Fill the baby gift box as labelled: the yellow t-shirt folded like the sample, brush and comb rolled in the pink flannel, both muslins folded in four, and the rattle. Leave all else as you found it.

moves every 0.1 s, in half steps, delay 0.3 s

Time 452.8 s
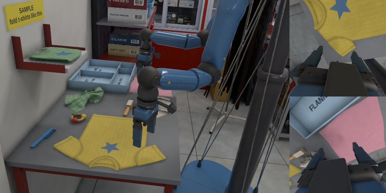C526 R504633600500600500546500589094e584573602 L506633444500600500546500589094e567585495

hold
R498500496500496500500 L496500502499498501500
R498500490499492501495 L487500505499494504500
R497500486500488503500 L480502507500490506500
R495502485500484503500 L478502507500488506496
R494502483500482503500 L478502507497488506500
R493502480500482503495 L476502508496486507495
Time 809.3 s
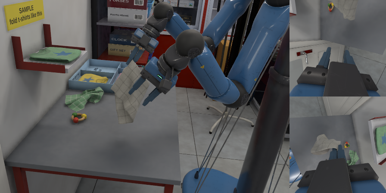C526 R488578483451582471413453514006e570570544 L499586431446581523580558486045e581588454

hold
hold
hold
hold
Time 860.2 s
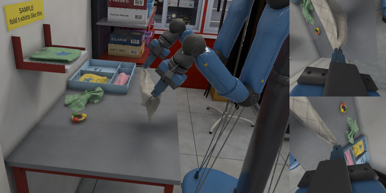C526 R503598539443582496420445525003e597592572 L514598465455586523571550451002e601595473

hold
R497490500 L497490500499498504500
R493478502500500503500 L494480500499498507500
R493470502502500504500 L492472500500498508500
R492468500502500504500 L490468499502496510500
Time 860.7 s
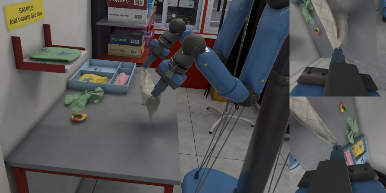C526 R503598539443582496420445525003e596592572 L513598465455586523571550451002e601595473

R489468501502500504500 L489466501502496510500
R489470501502500504500 L489470501502498510500
R486476501 L487476502502498507500
R485484502 L485484502500498506500
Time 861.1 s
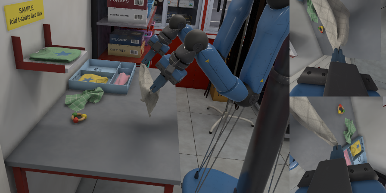C526 R501592539441581497421443524002e594591571 L512593465449583522569555453002e599595472

R480498504 L480498504499500501500
R475508504 L475510504498500496500
R469520504498500496500 L469518504498502493500
R465528506498500493500 L465526506497502492500
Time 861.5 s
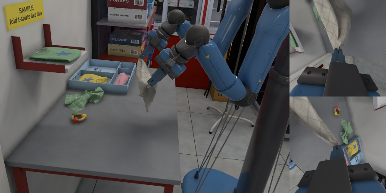C526 R498587539440580497422442524002e590590569 L509587465444580521567559454002e597595472

R462532506498500493500 L462532506497502489500
R465534506497500494500 L465534506497502489500
R469534507497500494500 L469536507495502490500
R472536507498500496500 L472538507495502490500
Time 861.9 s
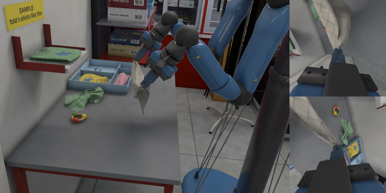C526 R492591540442581497421444525002e586588569 L502591466448583521569555453002e592594471

R472542507498500496500 L473540506498500490500
R473546506498500496500 L475544507498500490500
R475548507500500494500 L475548507495502490500
R473550508 L473552506495502490500
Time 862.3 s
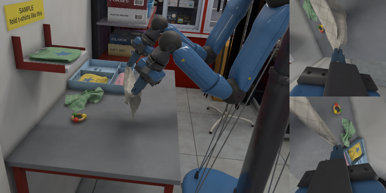C526 R483601542446584495418449526003e582587570 L494601468457588519573546450002e585592471

R475552507498500496500 L475552507497502489500
R478552507 L475552507497500489500
R476550508499500499500 L475550507497500489500
R478550507497500497500 L478548507495502490500
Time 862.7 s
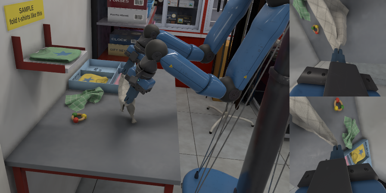C526 R477612543449586495416452526003e579585571 L488612470465592517576539448002e580590472

R479548505 L478548507495502490500
R480548507499500499500 L475548507495500490500
R479548508497498500500 L475548507497500489500
R479548508497498500500 L476548505497500489500
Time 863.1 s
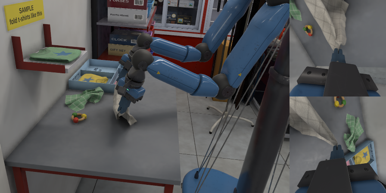C526 R473622545451587493415455527003e577584571 L483623471472595515578531446002e576589472

R482548508497500500500 L476548505495500490500
R483544506497500500500 L476544505495500490500
R483538506 L479538505495500490500
R485534505 L480532504494500492500
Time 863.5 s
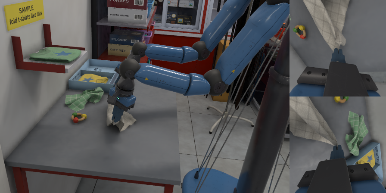C526 R468634546452587492414456527002e573582572 L477634472480597512580523445002e568585473

R485528505 L480528504495500493500
R487524505500498500500 L480522504497500494500
R486520503 L480520504496500496500
R487518505 L483518504496500496500
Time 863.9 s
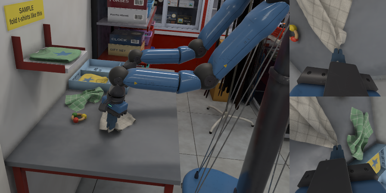C526 R463644548452587490414456527002e568579572 L472644474488599508582514444002e557578474

R489512503 L486512503496500496500
R494510503 L489508503497500497500
R496504502
L500500500
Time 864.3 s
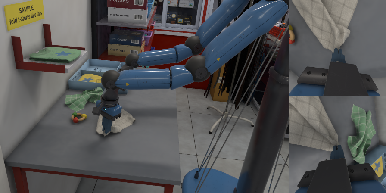C526 R461648549452587490414456526002e564576571 L468648474492600505582510444002e551573474

hold
hold
hold
R503490500 L503490500
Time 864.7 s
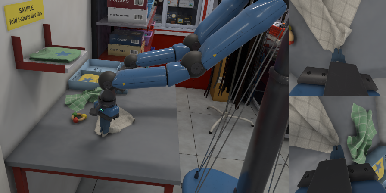C526 R459649549452587490414456526002e562575571 L466649475493600504582508444002e548570475

R507480498 L507480498501500501500
R510474498 L511472497504500504500
R511468497 L513468498504500504500
R513464498 L513466498503500506500
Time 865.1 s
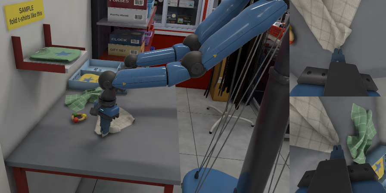C526 R460649549452587490414456526002e563575571 L466649475493600504582508444002e548570475

R513462498 L514464497503500506500
R514462497 L514460497505500507500
R514458497 L514458497505500507500
R517454496 L517456496505500507500
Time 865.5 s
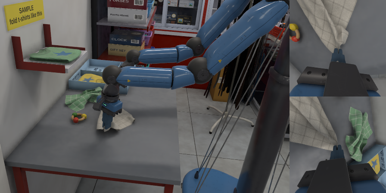C526 R462642548452587490414456526002e567578572 L469642474489599507582513444002e555576474

R518450495 L518452498506500508500
R520446496500502503500 L521446498506500511500
R522442496502502504500 L525442496505500513500
R525436496503500503500 L527438494505498515500
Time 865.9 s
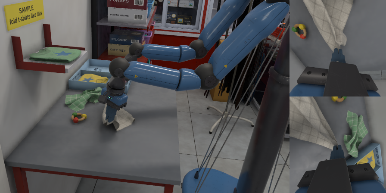C526 R465632548452587490414456526002e571581572 L472632473484598510581519445002e561581473

R528434496503500503500 L527434494505498515500
R527434494504500504500 L528434496505498515500
R527434494504502504500 L528434496505498515500
R529436494503502506500 L528436496506498517500
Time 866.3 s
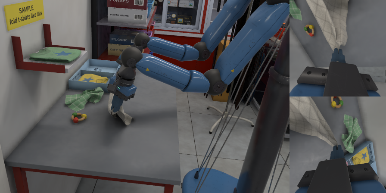C526 R470619547450586491415454526002e575584572 L477619472474595514579530446002e569586472

R529438494503500506500 L528438496506498517500
R527442494503500506500 L528444496505498515500
R525448496 L528448496503498514500
R528454496502502504500 L527452494503498514500
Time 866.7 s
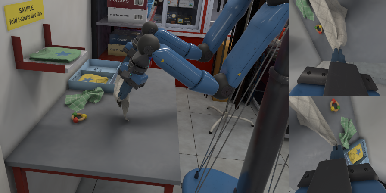C526 R477605546447584494417450526002e579585571 L484605471461591517575542449002e576589471

R528454496503502506500 L528456496506498514500
R529456494505500507500 L531456496505498515500
R529456494503500508500 L532456494505496515500
R531458496503500508500 L531456496505496515500
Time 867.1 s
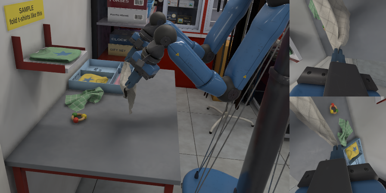C526 R483593544444582496420446525002e580586570 L490593470451585519571552452002e582591471

R531460496503500508500 L530460497503496514500
R527464494502500507500 L525464496502496513500
R524468497502500507500 L522470496503498511500
R520474496502500507500 L520476496505498510500
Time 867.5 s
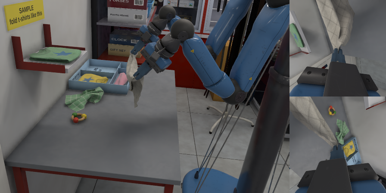C526 R491582543438579498423440524002e584587568 L498582469439577521564563456002e589593471

R514480497502500504500 L515482498502498507500
R507488498 L508488500
hold
L499500499501500501500
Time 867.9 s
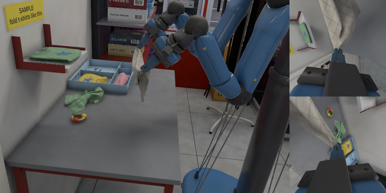C526 R495576542434575499426436523002e585588568 L502576468433571522560568459002e592594471

hold
L500500500
hold
hold
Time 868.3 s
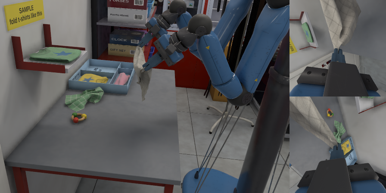C526 R496574542434575499427436523002e585587567 L503575468432570521559570459002e593594471

hold
hold
hold
hold
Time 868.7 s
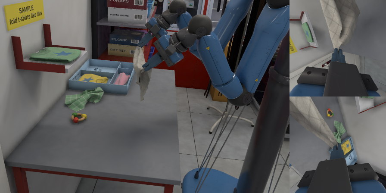C526 R496574542434575499427436523002e585587567 L503575468432570522559570459002e593594471

hold
hold
hold
hold
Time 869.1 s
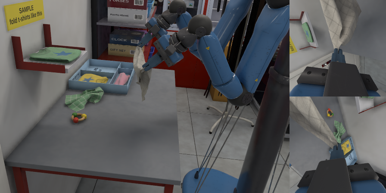C526 R496574542434575499427436523002e585587567 L503575468432570522559570459002e593594471

hold
hold
hold
hold
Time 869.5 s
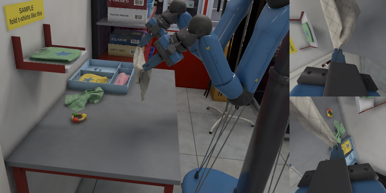C526 R496574542434575499427436523002e585587567 L503575468432570522559570459002e593594471

R500496500 L500496500
R500486500e501486501 L500484500e500486500
R501470501e504470501 L501468501e501468501
R501456501e501460501 L501456501e500458500
R503448500e494456497 L503448500e491456498
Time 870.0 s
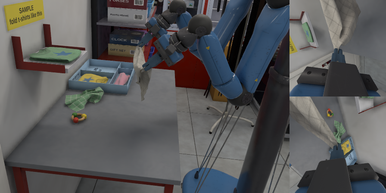C526 R496574542434575499427436523002e585587567 L503574468432570522559570459002e593594471

R501450499e496458499 L501450499e491458498
R500458500e500460500 L500458500e499460499
R500460500e501460501 L500462500e501460501
R500460500e501460501 L500460500e501460501
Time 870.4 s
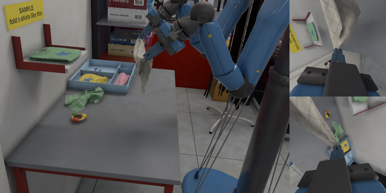C526 R496564542434575499427436523002e584579567 L503563468432570521559570459002e592586471

R500466500e506462503 L500466500e506460503
R500480500e510472507 L501480501e513470504
hold
hold
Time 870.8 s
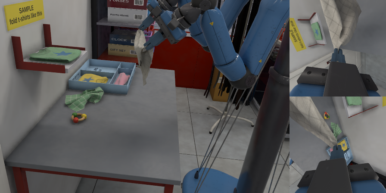C526 R496554542434575499427436523002e584568567 L503554468432570522559570459002e592574471

hold
hold
hold
hold
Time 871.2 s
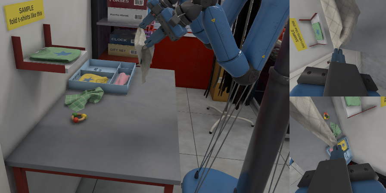C526 R496553542434575499427436523002e585566567 L504553468432570522559570459002e593573471

hold
hold
R508506510500498503500 L505506507501498501500
R515514519502496504500 L509514517501494501500
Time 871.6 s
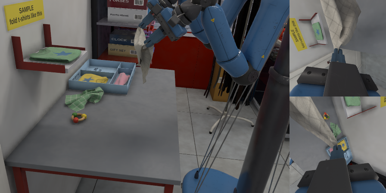C526 R496553542434575499427436523002e585566567 L503553468432570522559570459002e593573471

R521520524500496506500 L514520523502492504500
R525522529500496506500 L517520529502492504500
R528524531502494507500 L520522532502492504500
R527526533502494507500 L520526532503492506500
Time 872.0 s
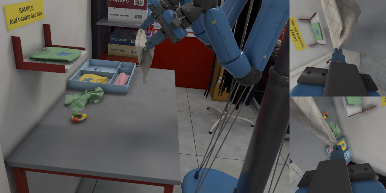C526 R498555545432574498428434521002e588568569 L504556470431569520560571462002e596573472

R529528534502494507500 L520530532504490504500
R531530534502494507500 L520530532504490504500
R533530532502494507500 L523530531504492504500
R536530532502494507500 L526530531504492504500
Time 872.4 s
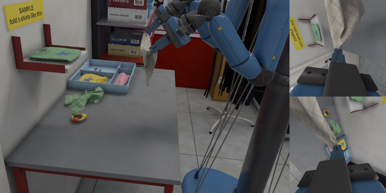C526 R504561552429570496430431518002e600572576 L509561477427567517560573467002e609575476

R538530532500496506500 L527530530503492503500
R541530529500496506500 L528530528503494503500
R545530525503494506500 L532530527503496503500
R551530524503494506500 L537530525503496503500
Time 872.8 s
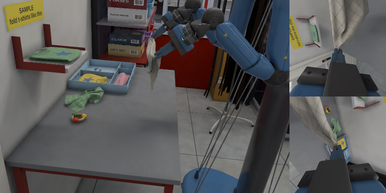C526 R512568559426567493433427514002e616575583 L514568484425564514560576474002e624574477

R558532526502496504500 L545530525503496503500
R566532522502496504500 L554532524503496503500
R572532522503496506500 L558532523503496503500
R573532523503496506500 L559532521504496501500
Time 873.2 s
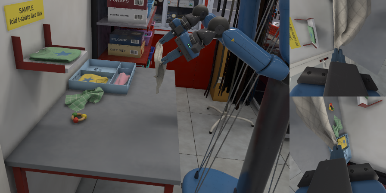C526 R522575565424564491435424510002e634573588 L521575490423563512559577477002e637571473

R570532521502496504500 L558532520
R566532517500496503500 L555532517501498501500
R559532513 L550532513
R551532509501498501500 L544532511501498499500
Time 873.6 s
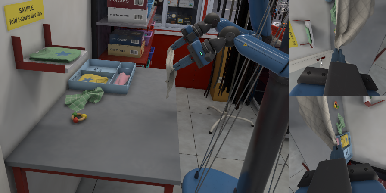C526 R538582570422561490438422507002e657566593 L534582495422561511559579481002e652564462

R543532506503498497500 L540530507501498496500
R537532504500498492500 L537532504500500492500
R534532504498500487500 L533532503499504486500
R531530504499500486500 L530530503501504484500
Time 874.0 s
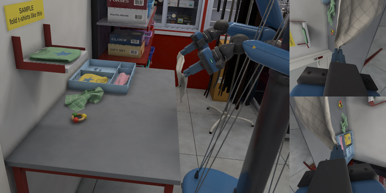C526 R551590572421561489438421505002e674555596 L545589498422561510559579482002e655557445

R527526503499500486500 L527526503501504484500
R520520499499500489500 L523520502499504489500
R511510499 L513510501498502493500
R503502500500500497500
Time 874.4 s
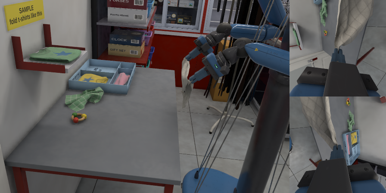C526 R558596573427568488431427505002e679551596 L552596499428569512566573481002e654554438

L499500501501500499500
hold
hold
hold
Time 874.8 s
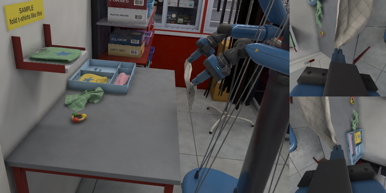C526 R560598573430571488428430506002e680551596 L555598499432572512569569479002e654554437

hold
R500500500
hold
hold
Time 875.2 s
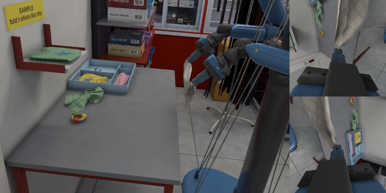C526 R560598573430571488428430506002e679551596 L555598499432572513569569480002e654554438

hold
hold
hold
hold
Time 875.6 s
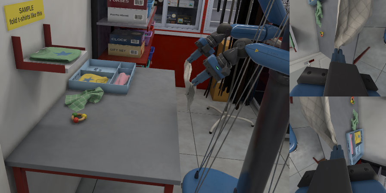C526 R560598573430571488428430506002e679551596 L555598499432572513569569480002e654554438

hold
hold
hold
hold
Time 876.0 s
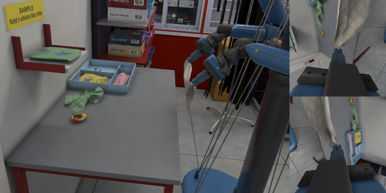C526 R560598573430571488428430506002e680551596 L555598499432572513569569480002e654554438

R500504500 L500504500
R500516500e500516497 L500516500e500516497
R500530500e500534497 L500530500e500534497
R500544500e501542499 L500542500e500542497
